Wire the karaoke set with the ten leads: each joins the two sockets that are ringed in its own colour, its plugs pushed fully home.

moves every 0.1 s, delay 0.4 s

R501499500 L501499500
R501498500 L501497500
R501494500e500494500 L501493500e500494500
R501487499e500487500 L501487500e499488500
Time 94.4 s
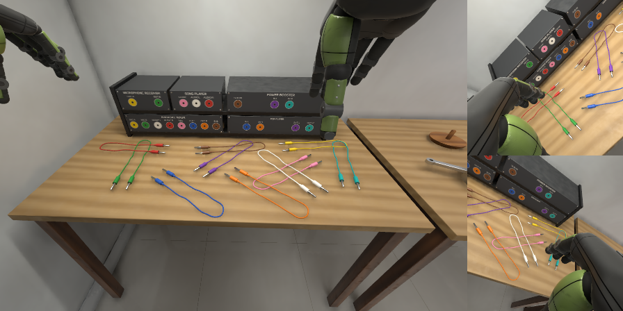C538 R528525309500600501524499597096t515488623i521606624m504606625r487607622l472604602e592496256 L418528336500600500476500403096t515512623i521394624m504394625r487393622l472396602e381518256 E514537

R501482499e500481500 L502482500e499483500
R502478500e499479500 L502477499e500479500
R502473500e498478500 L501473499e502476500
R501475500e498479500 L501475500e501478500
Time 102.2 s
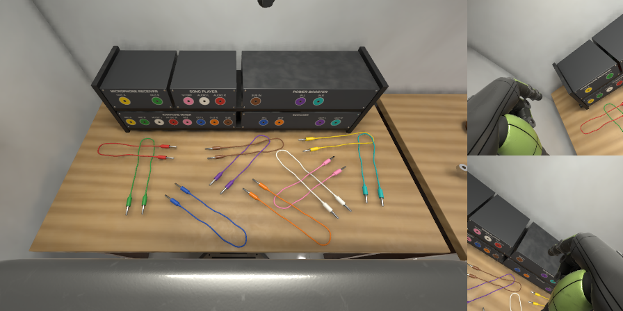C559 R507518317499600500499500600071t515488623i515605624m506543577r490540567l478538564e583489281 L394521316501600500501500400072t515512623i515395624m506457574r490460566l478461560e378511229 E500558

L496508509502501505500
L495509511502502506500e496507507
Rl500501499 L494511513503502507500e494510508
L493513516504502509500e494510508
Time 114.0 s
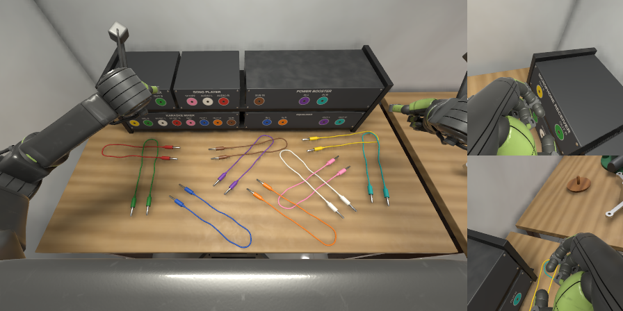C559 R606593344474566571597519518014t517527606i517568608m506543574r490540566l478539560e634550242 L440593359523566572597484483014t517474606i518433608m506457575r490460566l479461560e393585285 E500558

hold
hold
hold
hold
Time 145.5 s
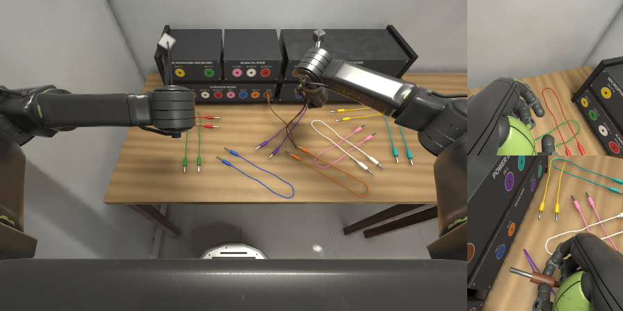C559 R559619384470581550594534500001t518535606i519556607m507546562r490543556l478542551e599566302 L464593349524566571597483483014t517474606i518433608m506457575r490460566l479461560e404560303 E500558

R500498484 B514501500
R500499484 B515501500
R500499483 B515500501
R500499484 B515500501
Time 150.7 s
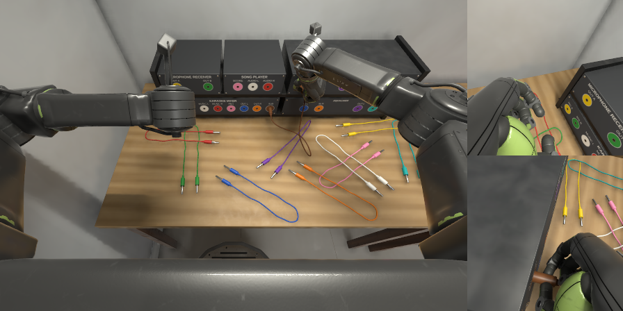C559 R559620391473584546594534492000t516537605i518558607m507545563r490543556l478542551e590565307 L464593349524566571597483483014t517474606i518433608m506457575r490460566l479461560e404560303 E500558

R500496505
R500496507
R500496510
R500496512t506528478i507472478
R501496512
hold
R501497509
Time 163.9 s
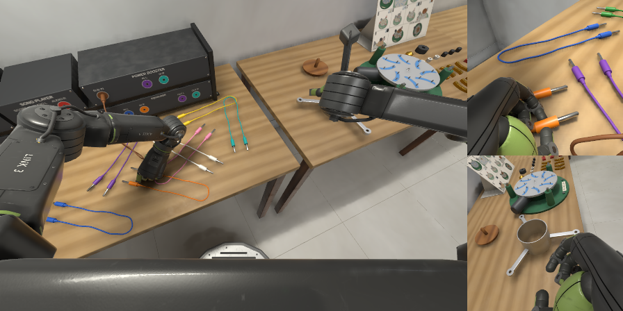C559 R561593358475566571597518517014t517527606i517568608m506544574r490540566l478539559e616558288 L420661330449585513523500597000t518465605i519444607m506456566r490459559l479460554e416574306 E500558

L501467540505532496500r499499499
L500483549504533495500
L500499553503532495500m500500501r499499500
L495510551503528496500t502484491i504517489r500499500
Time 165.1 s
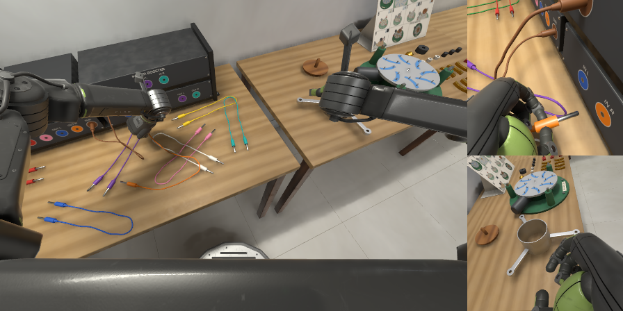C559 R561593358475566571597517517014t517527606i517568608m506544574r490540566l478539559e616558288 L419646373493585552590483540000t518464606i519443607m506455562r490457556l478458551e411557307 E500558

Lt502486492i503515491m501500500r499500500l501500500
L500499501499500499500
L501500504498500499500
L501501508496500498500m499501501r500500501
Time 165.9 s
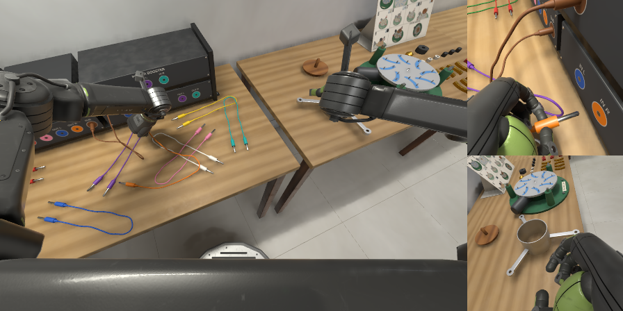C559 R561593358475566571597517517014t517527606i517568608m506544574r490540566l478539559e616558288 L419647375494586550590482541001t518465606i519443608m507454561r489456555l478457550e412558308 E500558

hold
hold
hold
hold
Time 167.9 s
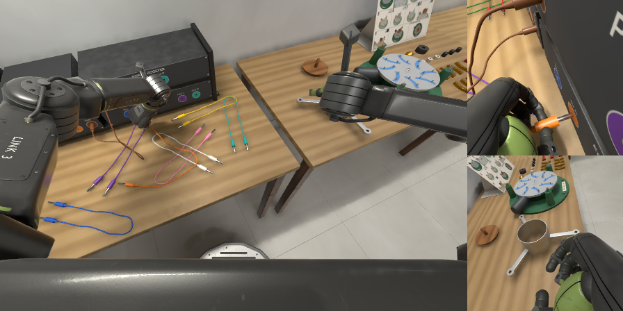C559 R561593358475566571597517517014t517527606i517568608m506544574r490540566l478539559e616558288 L417647383496589545588482543000t518465606i518443608m506455562r490456556l478458550e420563310 E500558

L497499509t505475484i506525480
L497498508t506473481i507526478
Lt507472480i507527477
L497498507i507528477
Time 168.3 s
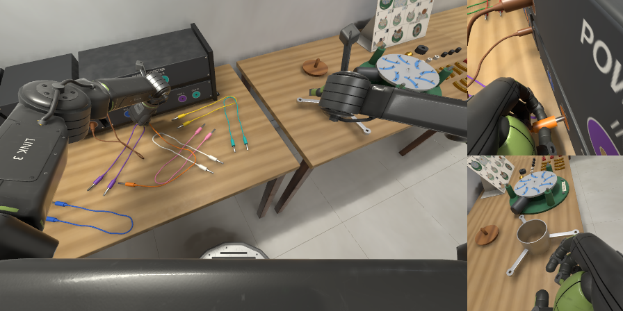C559 R561593359475566571597518517014t517527606i517568608m506544574r490540566l478539559e616558289 L416647386495589545588483544000t517464605i519443608m506455562r490456556l478458550e423565312 E500558

hold
L496498506501501501500
L496498507499501505500
L497498508496501509500
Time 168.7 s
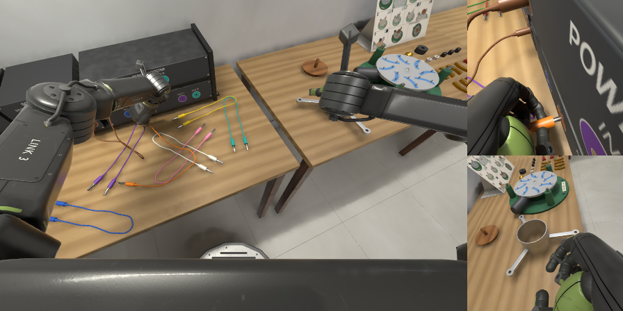C558 R561593359475566571597518517014t517527606i517568608m506544574r490540566l478539559e615558290 L415648388495589545588483544000t515463604i519442607m506455563r490456556l478458551e425566312 E500558

L497499509496501510500
L497499510496501510500t507476483
L497499509499501503500
L499498504503501494500
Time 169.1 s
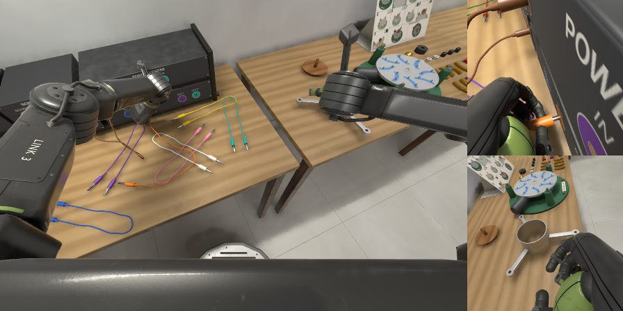C558 R561593359475566571597518517014t517527606i517568608m506544574r490540566l478539559e615558290 L415648388492589545589486544000t515461603i518441607m506455563r490456556l478458551e427567313 E500558

L498497504506501488500
L497497504507501485500
L497497504509501482500
L498496504508500484500
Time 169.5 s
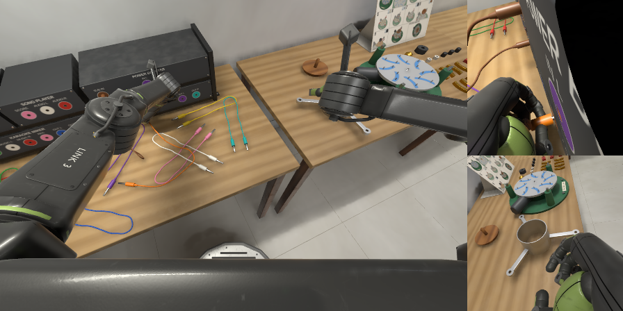C558 R560593359475566571597518517014t517527606i517568608m506544574r490540566l478539559e615558289 L414648390482590540590498544000t515460602i518440607m506455563r490456556l478458551e439574313 E500558

L498497504502500495500
L499497504498501506500
L500498504496501511500
L500498504496501510500
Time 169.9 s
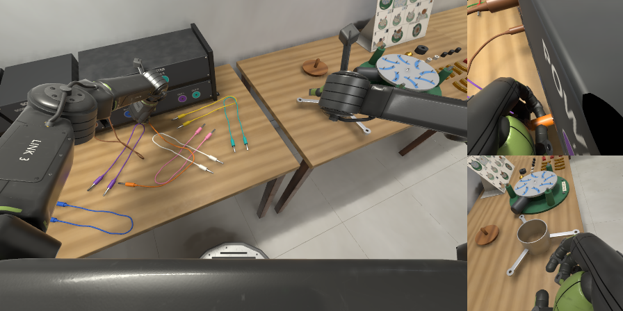C559 R561593359475566571597518517014t517527606i517568608m506544574r490540566l478539559e616558289 L415647390501587549587475543000t514460603i518440607m506455563r490456556l478458551e422566311 E500558

L499498504
hold
hold
L498498505
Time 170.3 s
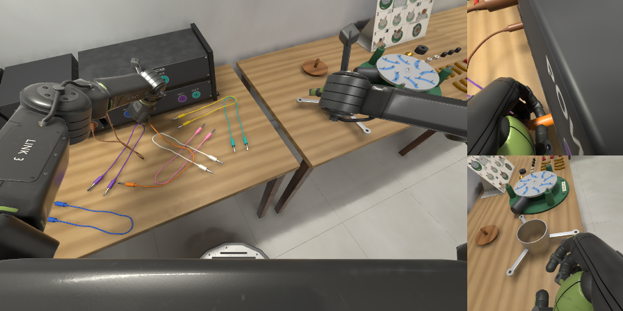C559 R561593359475566571597517517014t517527606i517568608m506544574r490540566l478539559e616558289 L415647390501587549587475543000t515460603i518440607m506455563r490456556l478458551e425567312 E500558

L497498506
L496498508
L495498510
hold
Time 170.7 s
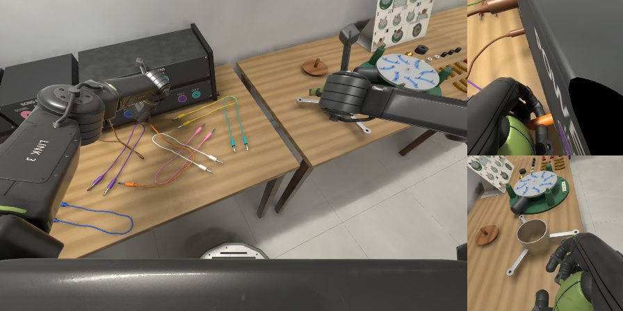C559 R561593359475566571597518517014t517527606i517568608m506544574r490540566l478539559e616558289 L415647390495589546588482543000t515460602i518440608m506455563r490456556l478458551e427568312 E500558

L495498510
hold
hold
L498499504500500500500t507482488i506526483
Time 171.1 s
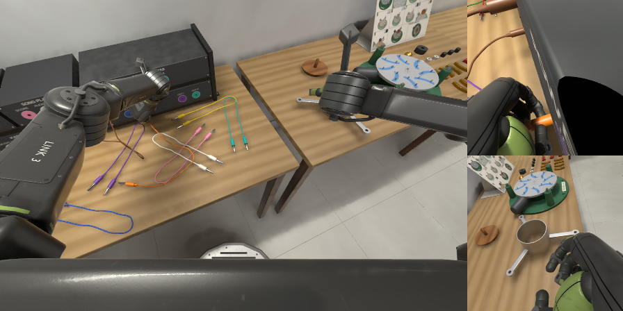C558 R561593359475566571597518517014t517527606i517568608m506544574r490540566l478539559e615558290 L414647392495589545588482544000t514460602i518439608m506455562r490456556l478458551e429569313 E500558

L500499498t503493497i502510496
L501499498t500501500i500499500m500499500
Lt499503501i500497500m500499500
L501499498t499505501i499496499
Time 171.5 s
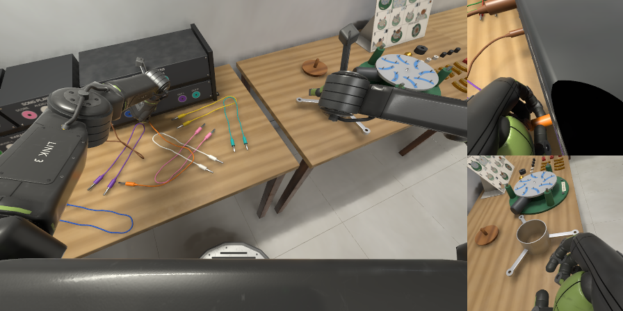C558 R560593359475566571597518517014t517527606i517568608m506544574r490540566l478539559e615558290 L414647392495589546588482544000t513460602i518439608m506454562r490456556l478458551e430570314 E500558

Lt501512503i499493499m500502505r500502503l501501504
L501498498t503511503m500503509r500501503l501501503
L500495497i499497500m500502508r500501505l501502506
L500491493t503503501m500502509r500501503l500500503
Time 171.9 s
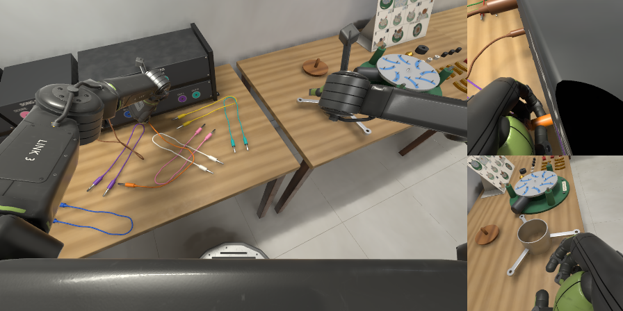C559 R561593359475566571597517517014t517527606i517568608m506544574r490540566l478539559e616558289 L415647390495589545588483544000t513461602i518438609m506454563r490456556l478458551e427567312 E500558

L501487488500499500500i500502500m500500507r501503504l500500503
L504485478500495501500m500500503r500501504l500500502
L506485468500491502500i500501500m500499500r500501504
L507488456499485503500r500500502
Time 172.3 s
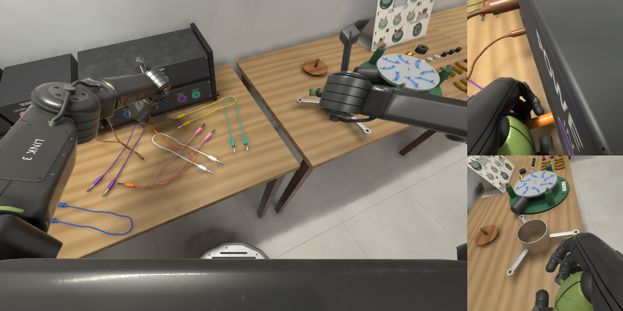C559 R561593358475566571597518517014t517527606i517568608m506544574r490540566l478539559e616558288 L415647389495589545588482544014t515473606i517431608m506457570r490458559l478460554e426566312 E500558

L506493447499480504500t500500501r500500502l501500501
L503497441499477504500
L500499439498476504500e488496495
L499500439498476505500l500501501e488500494
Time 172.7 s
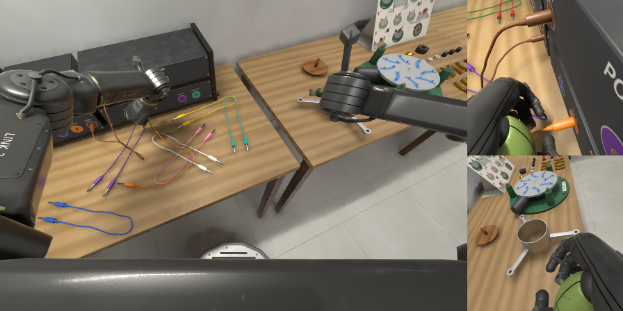C559 R561593358475566571597517517014t517527606i517568608m506544574r490540566l478539559e616558288 L417641380491589545585484550014t517474606i517432608m506457575r490460564l478460558e418559310 E500558

L498500439498476505500e487504493
L498506441497476504500
L499512445496476504500
L500522452496477504500
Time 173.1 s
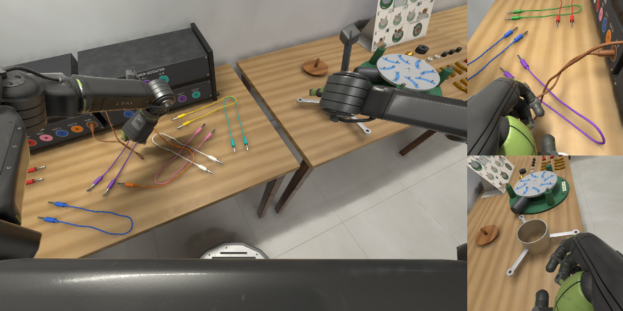C559 R561593358475566571597517517014t517527606i517568608m506544574r490540566l478539559e616558288 L418640356472588538566489575014t517474607i517432608m506457574r490460566l479460559e410555307 E500558

L501528460496479503500
L500525471497484502500
L500517482498490502500
L500508491499495501500
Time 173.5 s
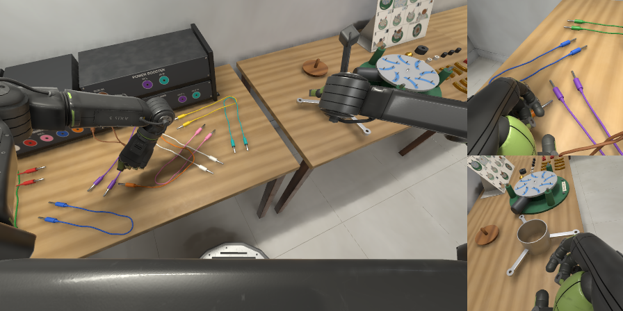C559 R561593358475566571597517517014t517527606i517568608m506544574r490540566l478539559e616558289 L417642331455586522536495593014t517474607i517432608m506457574r490460566l478461560e404559304 E500558

hold
hold
hold
L496502500
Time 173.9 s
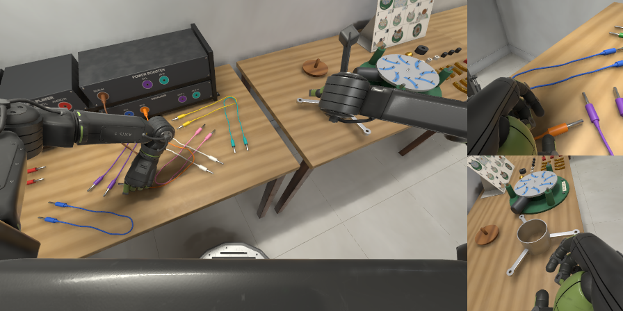C559 R561593358475566571597517517014t517527606i517568608m506544574r490540566l478539559e616558288 L417653317448585507513500599014t517474607i517432608m506457574r490460566l478461560e404567302 E500558

L492506501501500500500
L488511501
L487515501
L491515500500499499500
L496513500
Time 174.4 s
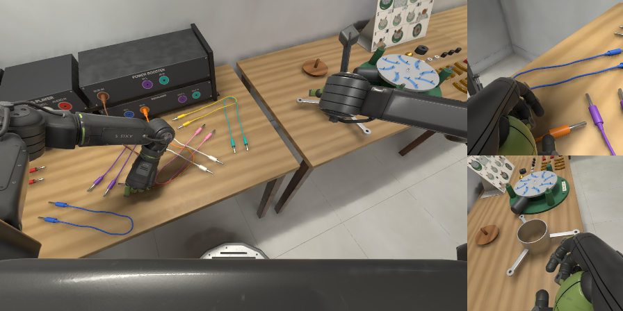C559 R561593358475566571597517517014t517527606i517568608m506544574r490540566l478539559e616558289 L416654316448585506512500599014t517474607i517432608m506457574r490460566l478461560e404568301 E500558

L499509500
L500505500
hold
L499504499
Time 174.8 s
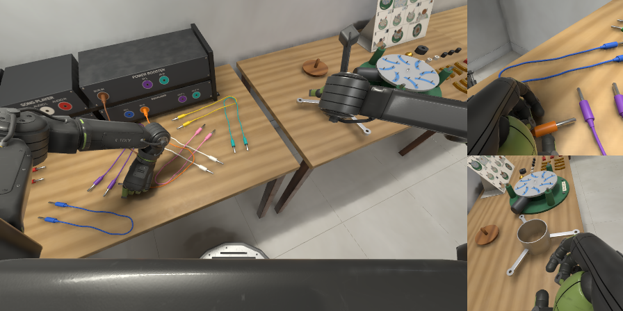C559 R561593358475566571597517517014t517527606i517568608m506544574r490540566l478539559e616558289 L411660317448585506511500599014t517474607i517432608m506457574r490460566l478461560e404571300 E500558

hold
Lm500500502
Lt499496500i500504500
Lm500500501
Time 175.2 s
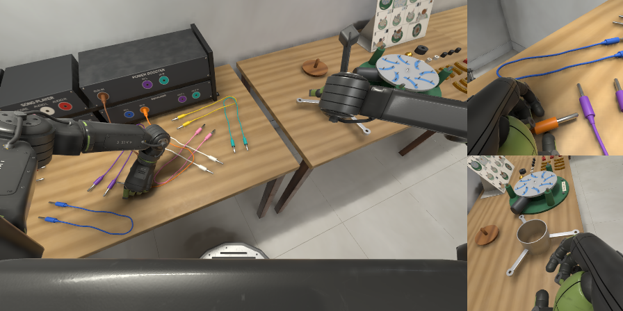C559 R561593359475566571597518517014t517527606i517568608m506544574r490540566l478539559e616558289 L411662318448585506510500599014t518473606i517433607m506457573r490460566l478461560e405572301 E500558

hold
Li500504501
Lt499498501i500504501
hold
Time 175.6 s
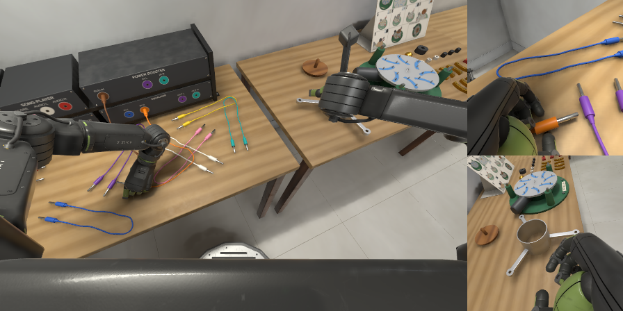C559 R561593359475566571597518517014t517527606i517568608m506544574r490540566l478539559e616558289 L411662318448585506511500599014t518473606i517433607m506457574r490460566l478461560e405572301 E500558

Lt499503500i500504500
Lt499503500i500505500
hold
Li500504501
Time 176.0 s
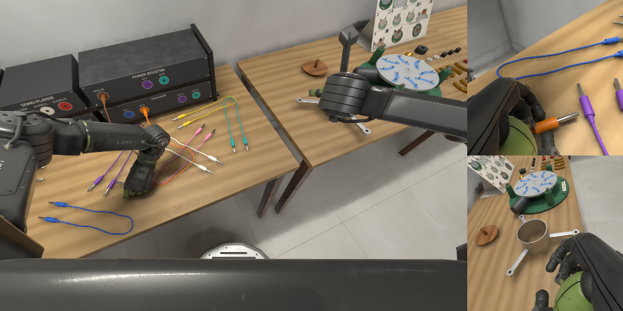C559 R561593359475566571597518517014t517527606i517568608m506544574r490540566l478539559e616558289 L411662318448585506510500599008t518470606i518437607m506457574r490460566l478461560e405572301 E500558

Li500504501
Li500504501
Li500504501
Li500502501
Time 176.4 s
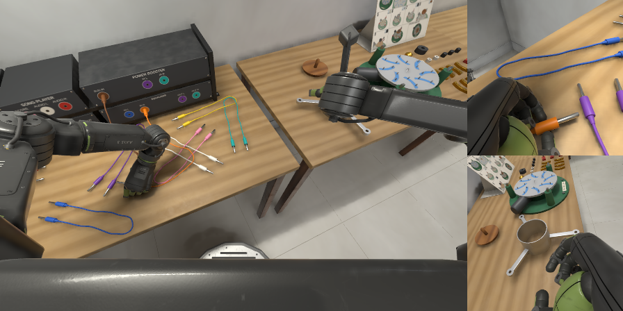C559 R561593359475566571597518517014t517527606i517568608m506544574r490540566l478539559e616558289 L411662318448585506510500599007t518471605i518442607m506457574r490460566l478461560e405572301 E500558

Lt499499500i500501499r500500499l501500499
Lt500496500i501503499m500500497r500500497l501500497
hold
Lm500500497r500500497
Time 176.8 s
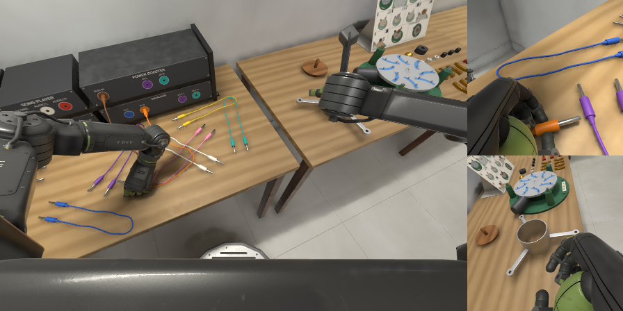C559 R561593359475566571597518517014t517527606i517568608m506544574r490540566l478539559e616558289 L411662317448585505510500599005t518471606i519445607m506457574r490460566l478461560e405572301 E500558

Lt499497499i500504499m500500497r500500497l501499497
hold
Lt499498499m500500497r500500497
L500502498t499495498i501507497m500500497r500499498l500499498
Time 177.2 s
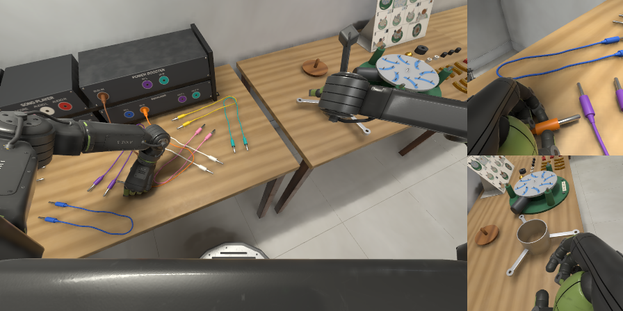C559 R561593359475566571597518517014t517527606i517568608m506544574r490540566l478539559e616558289 L411662318448585506510500599003t519469606i519445607m506457571r490460564l479461557e405572301 E500558

L500500499t501485493i503515491
L500497499t503475484i506524481m500499498r500499499
L498489500501502500500t503471479i507527476m500499498r500499498l500499499
L495479502502505499500t503472480i507528476m500499498l500499498
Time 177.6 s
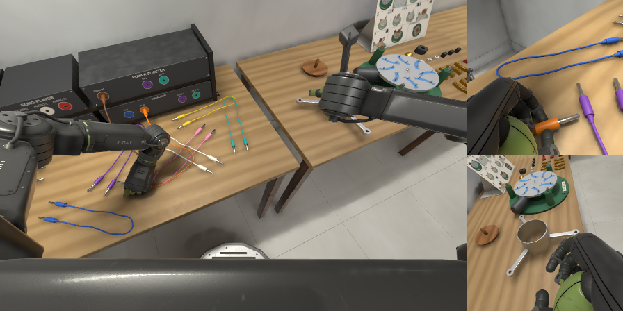C559 R561593359475566571597518517014t517527606i517568608m506544574r490540566l478539559e616558289 L411662318448585506510500599002t519468606i519445607m506457568r490460560l479460554e405572301 E500558

L487467506502512499500t502475483i506525480m500500497r500499497
L477459510503520499500t502480487i505523484m500500497l500499498
L466460514504526498500t501484490i504520487r499499497l500499498
L456468517504529497500t501487492i504517490m500499498
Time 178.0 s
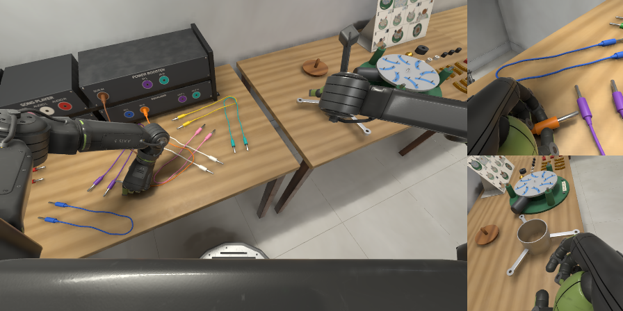C559 R561593358475566571597517517014t517527606i517568608m506544574r490540566l478539559e616558288 L411660318448585507512499599000t519466606i519445607m506456566r490459559l479459553e404571300 E500558

L448481520504529497500t501485491i504519488m500499499r499499499e464484463
L442492522504529497500i504519487m500499500r500499500e464497455
L441501524504530497500t502482488i505522484l500501501
L444507527504529497500t502478485i506524481e478504462
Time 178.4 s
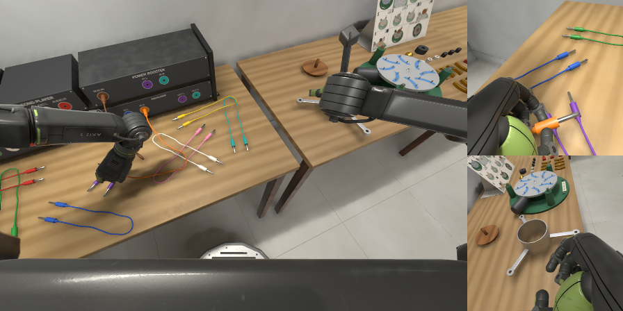C559 R561593358475566571597518517014t517527606i517568608m506544574r490540566l478539559e616558288 L401645323455586524539494592000t518465606i519445608m506456562r490458556l478458551e393558295 E500558

L454511531503525497500t503476483i507526479
L465514531502519498500t503473480i507528475
L480511525502512499500t504471477i508529472
L491507516
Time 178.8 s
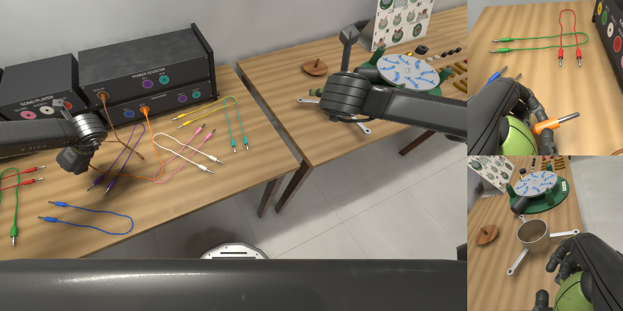C559 R561593358475566571597517517014t517527606i517568608m506544574r490540566l478539559e616558289 L376641335479586547578486562001t519466606i519445608m506455562r490457555l478458550e378553277 E500558

L497502507501501500500
Lt503474480i508529474
Lt502478485i507527479m500500499r500499499l500499499
Lt501482488i506525482m500499498r500499498
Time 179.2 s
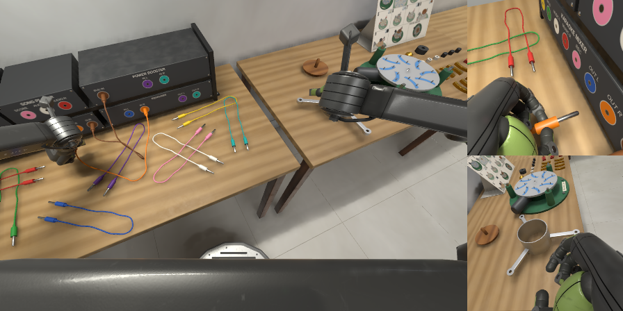C559 R561593359475566571597517517014t517527606i517568608m506544574r490540566l478539559e616558289 L363646347493585552589482541001t519465606i519445608m506455562r490457555l478458551e376556273 E500558

Lt500486491i505521486
Lt500489493i504519488r500500499
L502499500m500501501r500500501
hold
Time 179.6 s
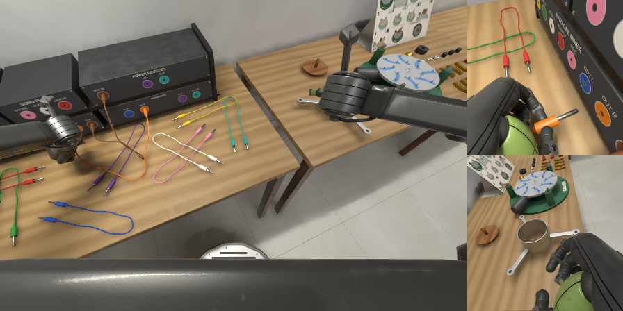C559 R561593358475566571597517517014t517527606i517568608m506544574r490540566l478539559e616558289 L362647348494585552590482540000t519464606i519444608m506454562r490456555l478458550e377556274 E500558

hold
L501499499t500487492m500500501l501501501
hold
hold
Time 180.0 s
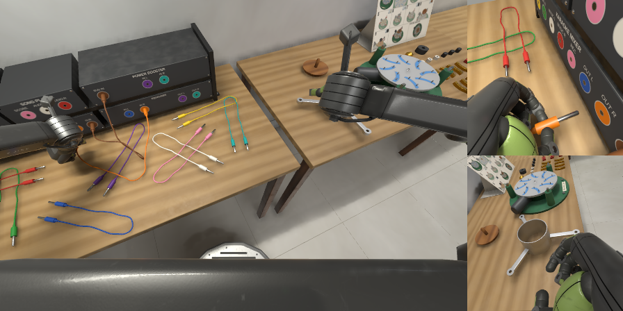C559 R561593358475566571597517517014t517527606i517568608m506544574r490540566l478539559e616558289 L362647349494585552590482540002t519466606i519445608m506454560r490456554l477457550e377557274 E500558

hold
L500498502498501499500
L500498506496501498500
L499498510495501498500
L499498512494502498500
L500498510495502498500
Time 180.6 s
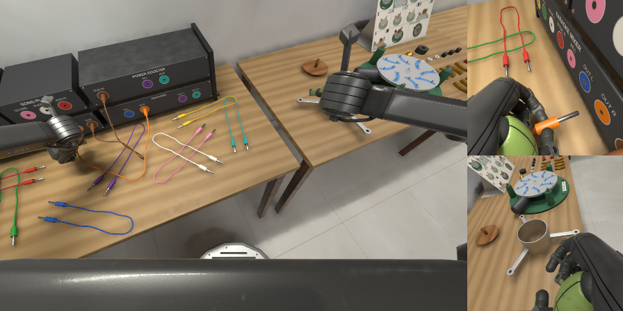C559 R561593358475566571597517517014t517527606i517568608m506544574r490540566l478539559e616558289 L363647349494585552590482540001t519466606i519445608m506454562r490456555l478458550e377557274 E500558

L500498506
hold
L500499499500500500500
hold
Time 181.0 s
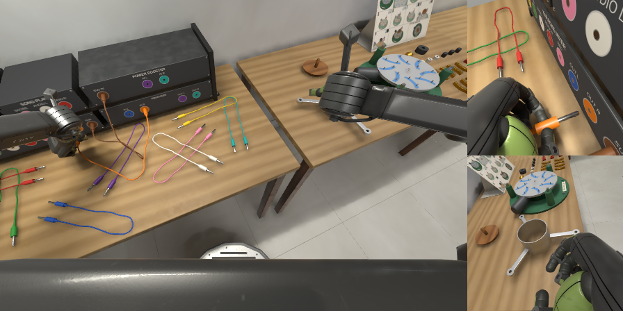C559 R561593358475566571597517517014t517527606i517568608m506544574r490540566l478539559e616558289 L362647353498589545590482539001t519466606i519445608m506454562r490456555l478458550e379557278 E500558

hold
L500498501
L500498503
L499498504
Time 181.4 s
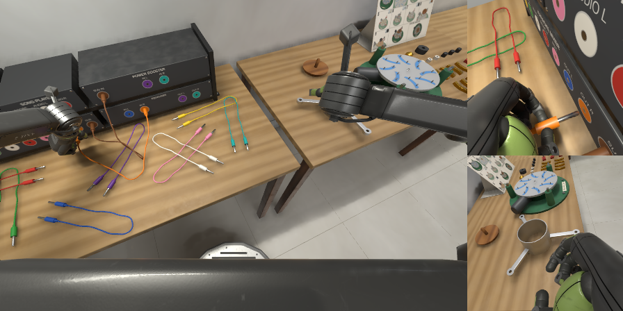C559 R561593358475566571597517517014t517527606i517568608m506544574r490540566l478539559e616558289 L362647354499590544590482539001t519466606i519445608m506454562r490456555l478458550e380557280 E500558

L498498506
L497498507
L497499508
L498498509t500487493
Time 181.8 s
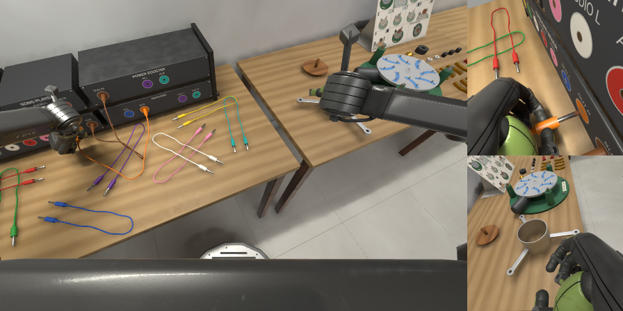C559 R561593358475566571597517517014t517527606i517568608m506544574r490540566l478539559e616558289 L362647355499590544590482539001t519466606i519445608m506454562r490456555l478458550e381557280 E500558

L498498509
L497497511502500500500t501484491i505521485m500500501
L497498511t501481488i505523482
L498498510501500501500t502478486i506525479
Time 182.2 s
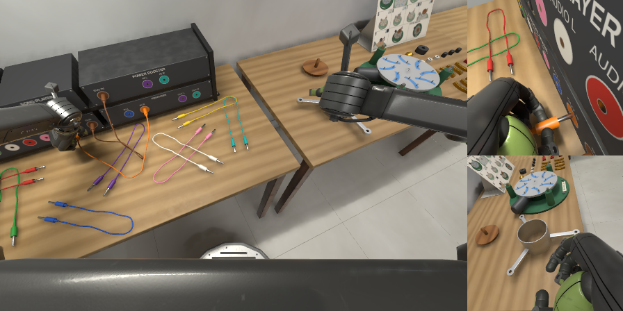C559 R561593358475566571597517517014t517527606i517568608m506544574r490540566l478539559e616558289 L360647359499590544590482539001t519466606i519445608m506454562r490456555l478458550e383558283 E500558

L498497510t504475484i507527476
Lt506473482i508529473
Lt507472479i508530474
hold
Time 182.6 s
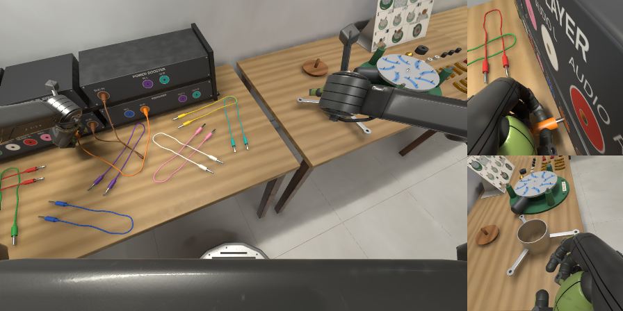C559 R561593359475566571597517517014t517527606i517568608m506544574r490540566l478539559e616558289 L359647362499590544590482540001t517466606i519445608m506455563r490456555l478458550e384560286 E500558

Li508530474
hold
L499498508500501503500
L499498509498501507500
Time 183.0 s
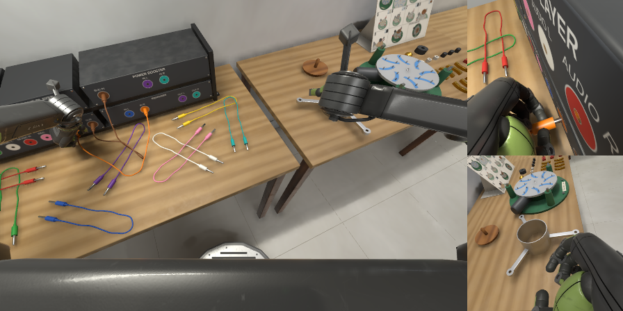C558 R561593359475566571597517517014t517527606i517568608m506544574r490540566l478539559e616558290 L358647363498590544590482540000t515464605i519444608m506454563r490456555l478458550e385560287 E500558

L499498510496501510500
L500498511495501511500
L499497511498501504500
L499498508503501495500
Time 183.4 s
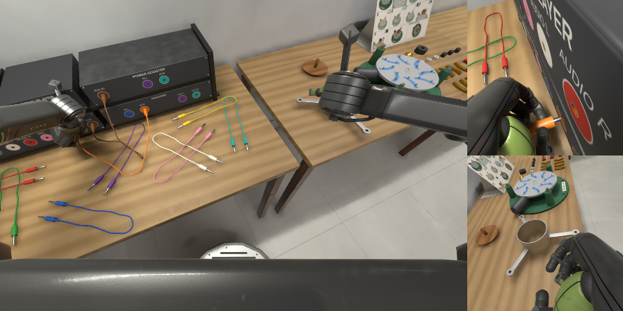C558 R561593359475566571597517517014t517527606i517568608m506544574r490540566l478539559e616558290 L358647363495590544591486540000t515463604i518443608m506454563r490456555l478458550e386560288 E500558

L499497506507501485500
L499496505510501479500
L498496505509501481500
L499496505506501488500
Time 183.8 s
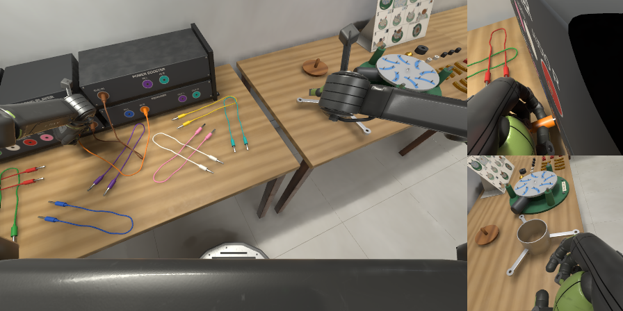C559 R561593359475566571597517517014t517527606i517568608m506544574r490540566l478539559e616558289 L358647364487591540591496541000t515462604i518442608m506454563r490456555l478458550e390562292 E500558

L500496505501500499500
L500496506497500508500
L500497506496501510500
L500497505497501509500
